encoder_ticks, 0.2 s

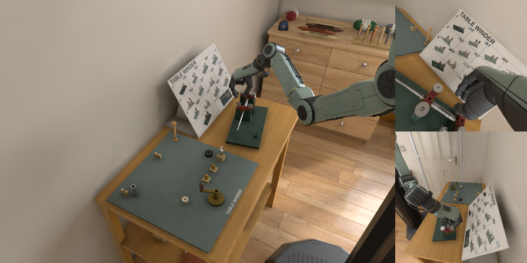R joints 53 38 71 30 -86 -52, 572 -469 115, 0 -1 -100, 100 4 0, 18, tips 18 37 149, 31 73 149, 8 73 150, -13 49 79. Torso joints 673. Base. Camera 331 762 976, 27 -70 -66, -94 -34 -2
2652,2481,2851,2387,1071,1459,18,18,37,149,31,73,149,8,73,150,-13,49,79,673,0,0,2048

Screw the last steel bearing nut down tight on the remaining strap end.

2672,2474,2861,2396,1054,1447,15,20,39,149,30,73,149,8,73,150,-13,49,79,673,0,0,2049
